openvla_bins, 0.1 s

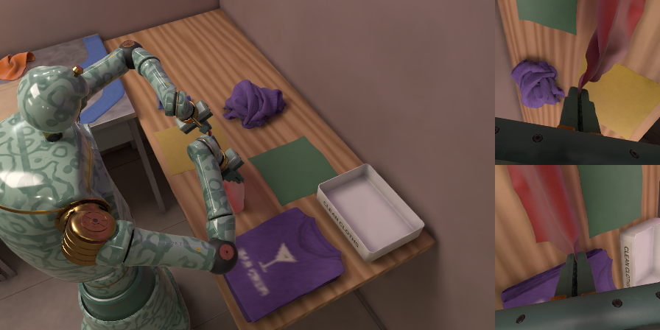R -28 44 1268, 45 39 80, 76 -63 -12, 3. L -139 -131 1370, 36 25 90, -81 56 17, 2. Base. Camera 1984, -3 -64 -77

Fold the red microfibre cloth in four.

133 129 133 129 129 127 10 133 129 133 128 128 128 1 128 128 128
